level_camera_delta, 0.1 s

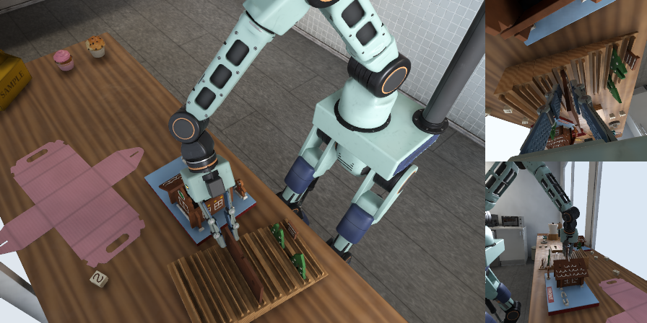R -35 757 384, 25 87 -43, 87 0 49, 21. Base. Camera 1690, 0 78 62, 100 0 0

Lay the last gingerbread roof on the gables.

R500500500500500500479 B500500500
